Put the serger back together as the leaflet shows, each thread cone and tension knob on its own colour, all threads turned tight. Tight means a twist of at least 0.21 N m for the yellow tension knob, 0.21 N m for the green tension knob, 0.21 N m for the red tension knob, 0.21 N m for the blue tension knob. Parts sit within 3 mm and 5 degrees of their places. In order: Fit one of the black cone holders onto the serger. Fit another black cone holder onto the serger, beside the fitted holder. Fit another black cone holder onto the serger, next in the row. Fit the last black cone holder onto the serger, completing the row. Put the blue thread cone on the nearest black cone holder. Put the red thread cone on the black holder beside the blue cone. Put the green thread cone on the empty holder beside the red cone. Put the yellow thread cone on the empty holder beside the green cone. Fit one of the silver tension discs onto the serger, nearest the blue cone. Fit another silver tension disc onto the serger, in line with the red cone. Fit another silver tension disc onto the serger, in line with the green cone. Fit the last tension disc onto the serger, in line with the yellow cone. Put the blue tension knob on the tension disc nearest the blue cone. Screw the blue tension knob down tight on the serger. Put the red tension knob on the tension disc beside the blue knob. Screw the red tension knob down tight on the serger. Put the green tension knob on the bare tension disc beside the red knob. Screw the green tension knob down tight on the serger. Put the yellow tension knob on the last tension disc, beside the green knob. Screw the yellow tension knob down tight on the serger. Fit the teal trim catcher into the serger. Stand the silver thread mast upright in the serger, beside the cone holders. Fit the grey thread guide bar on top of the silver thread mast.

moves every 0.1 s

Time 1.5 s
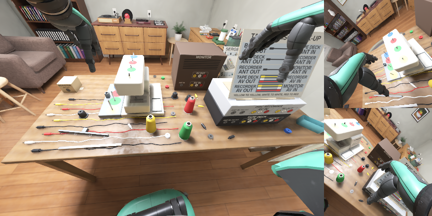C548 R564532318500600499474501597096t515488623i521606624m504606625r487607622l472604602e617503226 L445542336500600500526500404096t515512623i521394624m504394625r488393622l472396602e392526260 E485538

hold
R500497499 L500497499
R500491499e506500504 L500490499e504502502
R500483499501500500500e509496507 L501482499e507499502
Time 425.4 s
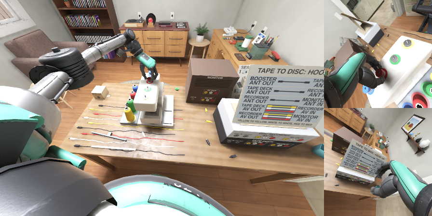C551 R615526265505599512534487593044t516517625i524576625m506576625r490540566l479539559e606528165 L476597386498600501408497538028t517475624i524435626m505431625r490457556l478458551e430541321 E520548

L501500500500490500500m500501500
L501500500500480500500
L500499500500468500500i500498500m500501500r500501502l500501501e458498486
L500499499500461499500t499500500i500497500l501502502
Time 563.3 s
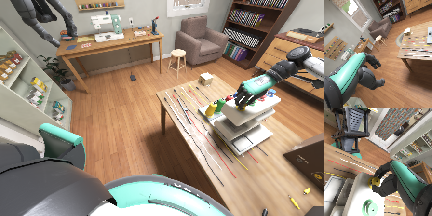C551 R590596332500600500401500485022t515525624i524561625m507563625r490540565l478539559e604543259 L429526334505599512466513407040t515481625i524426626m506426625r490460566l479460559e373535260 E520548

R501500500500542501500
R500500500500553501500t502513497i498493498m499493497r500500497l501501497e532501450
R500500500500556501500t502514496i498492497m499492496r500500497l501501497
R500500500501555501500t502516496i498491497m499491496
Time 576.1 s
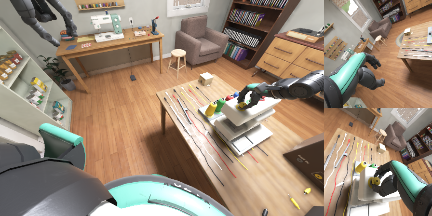C551 R590596332498600500508500600020t515527624i524562625m506563626r490541557l478541552e620538229 L429525334504599512466513407040t515481625i524426626m506426625r490460566l479460559e373535260 E520548

R501500500499551500500t503517495i498491497m500488495r500502499
R501501500499555500500e488503534
R500501499500557500500
R500500499499556500500
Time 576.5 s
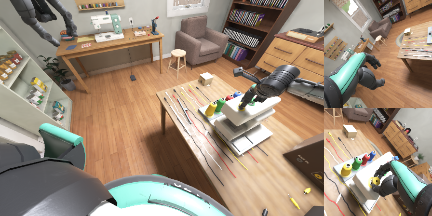C551 R590596333497600501575501566021t516526624i524562625m507562626r490543556l478541551e616540241 L429525334504599512466513407040t515481625i524426626m506426625r490460566l479460559e373535260 E520548

R500500499499542500500
R499500499499526499500t501514497i498493498m499492497
R499500499499514499500t500506499i499497499m500497499e492499513
R499500500499507500500t500499500i500501500m500501500
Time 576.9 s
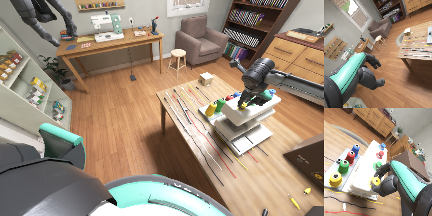C551 R591596332498600501596501529021t516526624i524562625m506562626r490543556l478541551e610541251 L429525334504599512466513407040t515481625i524426626m506426625r490460566l479460559e373535260 E520548

hold
R500500500500501500500t500498500i500502500m500502500
Rt500498500i500502500m500502500
Rt500497500i500503500m500503500
R500500500500499500500t500499500
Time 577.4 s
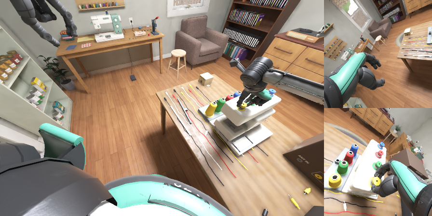C551 R591596332498600501597501525027t516523624i524565625m507565626r490543556l478541551e610541252 L429525334505599512466513407040t515481625i524426626m506426625r490460566l479460559e373535260 E520548

R500500500500493500500t500501500i500503500m500504500r500498502l500499502
R500500500500484500500t500502500r500499504l501497503
R500500500500468500500t499502500i500502500r500497504l500498505
R499499500500454499500r500499505
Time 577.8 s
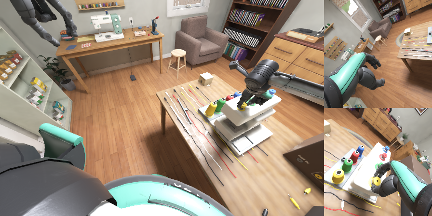C551 R590597333498600500588502548030t516524624i524568625m507569626r490541559l479539554e613541247 L429525334505599512466513407040t515481625i524426626m506426625r490460566l479460559e373535260 E520548

R499499499500446499500r500500504l500500502e519491461
R499499499500444499500r500500504l501500502
R500499499500446500500r500500502
R500500499500450500500r500500502l501500502e507495478
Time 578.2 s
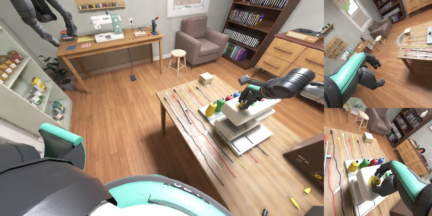C551 R590597332500600498537501593030t515524624i524569625m507570626r490541564l479539557e619538233 L429525334505599512466513407040t515481625i524426626m506426625r490460566l479460559e373535260 E520548

R500499500501453501500r500500502l500500502
R500498501501456501500
R500499500501458501500
R500499500501457501500
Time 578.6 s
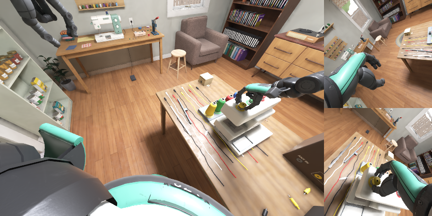C551 R590597332501600499465501593030t515524624i524569625m507570626r490540566l479539559e620538230 L429526334505599512466513407040t515481625i524426626m506426625r490460566l479460559e373535260 E520548

R500499500500456501500
R500499500500453501500e490508528
R499499500499448501500
R499499500500445500500
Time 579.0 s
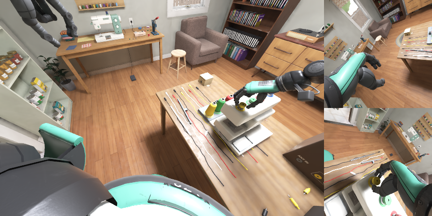C551 R590597332500600500413500550030t515524624i524569625m507570626r490540566l479539559e616541241 L429526334504599512466513407040t515481625i524426626m506426625r490460566l479460559e373535260 E520548

R499500499500444500500e472501551
R500500499499449500500t500505500i500496500m500494499
R500499499499463500500i500495500
R499499499499478500500t499500500m500494500
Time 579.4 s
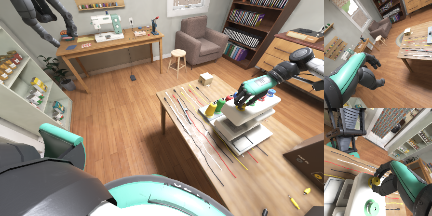C551 R590597332499600500401499487027t516525625i524567625m507567625r490540566l479539559e605542258 L429526334504599512466513407040t515481625i524426626m506426625r490460566l479460559e373535260 E520548

R499499500499490499500t499500499i500495500m500495500
R500500500i500495500m500501500
Ri499495500
Rt500503500i499499500m500498500
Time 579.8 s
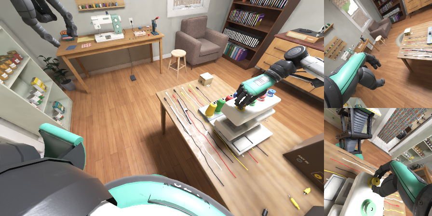C551 R590596332499600500403499474024t515524624i524561626m507565625r490540566l479539559e603541261 L429526334505599512466513407040t515481625i524426626m506426625r490460566l479460559e373535260 E520548

Rt500509499i499497499m499494499r500500499l500500499
Rr500500497l501500497
R501501500t501510498i499495498m500494498
Rt501511497i499494498m500494497r500500497l501501497
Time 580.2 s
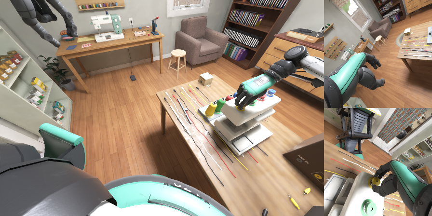C551 R590597332500600500403499474022t515525624i524561626m506563626r490540564l479539557e602541261 L429526334505599512466513407040t515481625i524426626m506426625r490460566l479460559e373535260 E520548

Rt501513497i499493498m500493497r500500497l501501497
Rt501514497m500492497
Rr500500497l500500498
Rt501516496i498492497r500500497l500500498
R501500500500506500500m499491496l500500498
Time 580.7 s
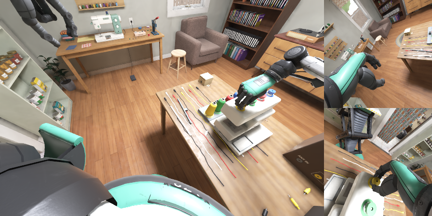C551 R590597332500600499403499474021t515526624i524561625m507563626r491540559l479540553e602541261 L429526334505599512466513407040t515481625i524426626m506426625r490460566l479460559e373535260 E520548

R501500499500514500500r500501497l500501498
R501501500500530500500
R501501501500546501500e531499455
R501500500501555501500r499501499l500501499
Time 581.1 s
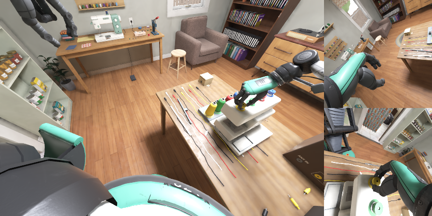C551 R590597332500600499401500514021t515526624i523561625m506563625r491541557l479541551e611542250 L429526334505599512466513407040t515481625i524426626m506426625r490460566l479460559e373535260 E520548

R502500500501557501500
R502500500501554501500
R502500500501549501500
R502501500501546501500e508489477
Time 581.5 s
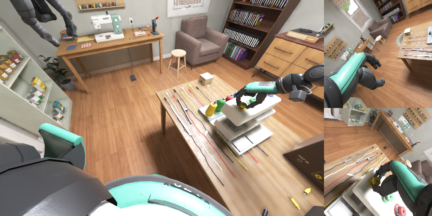C551 R590596332499600499432500574021t514527624i523562625m506563625r490542556l478542551e619539233 L429525334505599512466513407040t515481625i524426626m506426625r490460566l479460559e373535260 E520548

R502501500500544501500
R502501500500543500500
R502501500500544500500
R502501500500546500500
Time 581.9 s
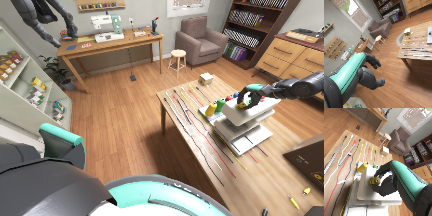C551 R590597332498600500497500600021t515527624i523562625m506563625r490542556l478542551e621537229 L429526334505599512466513407040t515481625i524426626m506426625r490460566l479460559e373535260 E520548

R502501500500548500500
R502501499500552500500
R502501499499556500500
R502501499499557500500e482504542
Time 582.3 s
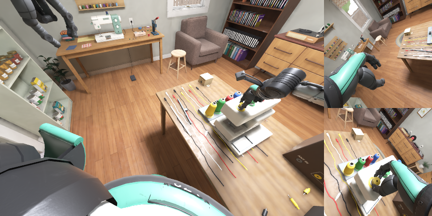C551 R590597333497600501566501575021t516526624i524562625m506563625r490542556l478542551e617539239 L429526334504599512466513407040t515481625i524426626m506426625r490460566l479460559e373535260 E520548

R502501499499552499500
R501501499499537499500
R501500499499521500500t500511497i499494498m500495498r500501500
R501501499499510500500t500503500i500499500m500499500r500501500
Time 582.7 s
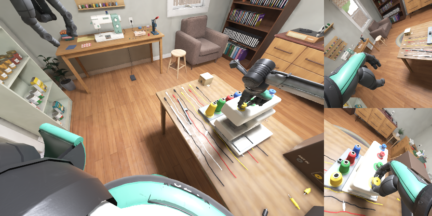C551 R591597332499600501595501531021t516526624i523561625m506562625r490542556l478542551e611540251 L429526334505599512466513407040t515481625i524426626m506426625r490460566l479460559e373535260 E520548

R501501499499505500500t500499500i500501500m500501500r500499500
Ri500502500m500502500r500499500
Rt500499500i500503500m500502500
Rt500499500i500503500m500503500
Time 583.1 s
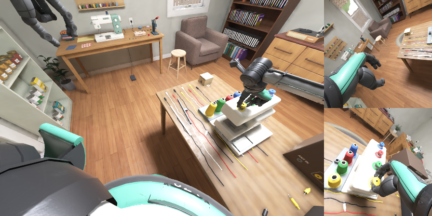C551 R591597332499600500597501525026t516523625i524564625m506564625r490542556l478542551e610540252 L429525334505599512466513407040t515481625i524426626m506426625r490460566l479460559e373535260 E520548

Rt500498500i500503500m500503500
hold
hold
R499499500t500501500i500502500m500502500r500500503l500499503
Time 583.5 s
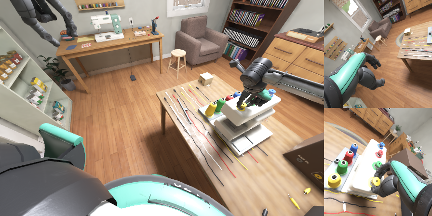C551 R591597332499600500597501525030t516522625i524567625m506567625r490541556l478542551e610540252 L429525334505599512466513407040t515481625i524426626m506426625r490460566l479460559e373535260 E520548

R498499500t500502500i500502500r500499504
Ri500502500l501498506
Rt499502500r500499506l500499504
R500499500l500500502
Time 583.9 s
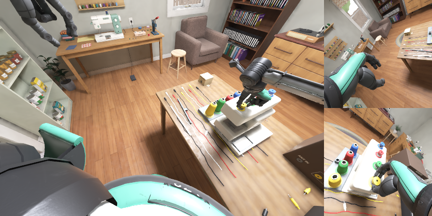C551 R590597332499600500597501525030t515524625i524569625m506569625r490540563l478540557e610540252 L429525334505599512466513407040t515481625i524426626m506426625r490460566l479460559e373535260 E520548

Rr500500504l500500502
R500499500500495500500r500500502
R500499500500487500500
R501500500500471500500r500500501l501500501e514493478
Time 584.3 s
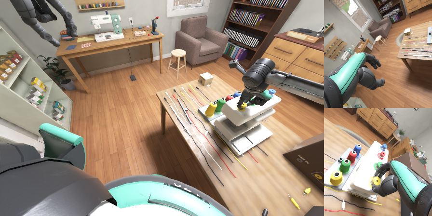C551 R590597332498600500593502538029t515524625i524569625m506569625r490540566l478539558e611540250 L429526334505599512466513407040t515481625i524426626m506426625r490460566l479460559e373535260 E520548

R500500500500455500500l501500501
R500499500500447499500
R500499499500444499500l500500501
R500499499501446500500e513495465
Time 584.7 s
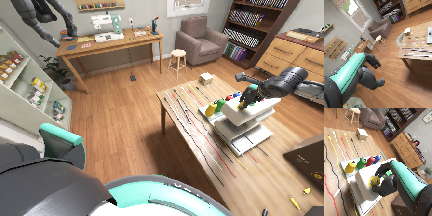C551 R590597333500600498541502591030t515524625i524569625m506569625r490540566l479539559e618538237 L429526334505599512466513407040t515481625i524426626m506426625r490460566l479460559e373535260 E520548

R500500499501449501500
R500500500500453501500e505493484
R500499500501456501500
R500497501501457501500
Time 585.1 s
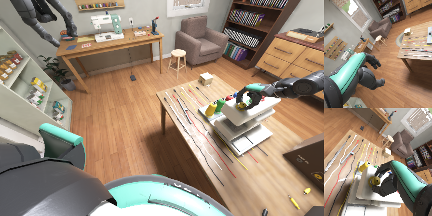C551 R590597332500600499482501598029t515524625i524569625m506569625r490540566l479539559e620536229 L429526334505599512466513407040t515481625i524426626m506426625r490460566l479460559e373535260 E520548

R500499500501457501500
R500499500500456501500
R500500499500454501500
R499500500500449501500
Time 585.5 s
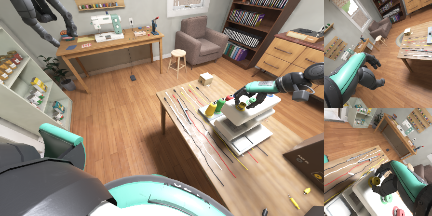C551 R590597332500600500421500561029t515524625i524569625m506569625r490540566l479539559e618540236 L429525334504599512466513407040t515481625i524426626m506426625r490460566l479460559e373535260 E520548

R499500500500446500500
R499499499500444500500
R500499499499447500500t500504500i500497500m500497500
R500499499499459500500t500506500i500495500m500495500e471495540
